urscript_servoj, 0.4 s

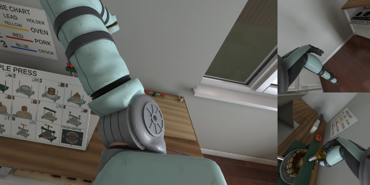R joints 140 54 114 92 -74 -76 -79, 340 -656 1057, 0 0 -100, 95 -30 0, 23, tips 11 22 104, 18 59 105, 3 56 105. L joints -15 92 49 125 115 -93 62, 395 396 1073, 0 0 -100, -100 0 0, 81, tips 13 10 103, 18 -89 104, 3 -89 105. Torso joints 210. Base. Head -85 38. Camera 85 -87 1344, -3 -78 -62, -98 -9 16
servoj([2.4489, 0.9419, 1.9833, 1.6119, -1.2972, -1.3206, -1.3741]) # right
rq_move(182) # right
set_thumb([0.011, 0.022, 0.104]) # right
set_index([0.018, 0.059, 0.105]) # right
set_middle([0.003, 0.056, 0.105]) # right
servoj([-0.2692, 1.6039, 0.8576, 2.1839, 1.9994, -1.6176, 1.0756]) # left
rq_move(0) # left
set_thumb([0.013, 0.010, 0.103]) # left
set_index([0.018, -0.089, 0.104]) # left
set_middle([0.003, -0.089, 0.105]) # left
set_torso([0.210])
set_base([0.000, 0.000, 0.0000])
set_head([-1.4829, 0.6628])

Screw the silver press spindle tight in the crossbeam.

servoj([2.2863, 0.6447, 1.9535, 1.8014, -1.3304, -0.9227, -0.7516]) # right
rq_move(232) # right
set_thumb([0.015, 0.041, 0.099]) # right
set_index([0.017, 0.048, 0.102]) # right
set_middle([0.004, 0.050, 0.103]) # right
servoj([-0.2691, 1.6040, 0.8535, 2.1834, 1.9967, -1.6135, 1.0735]) # left
set_base([0.000, 0.000, 0.0001])
set_head([-1.4817, 0.6627])
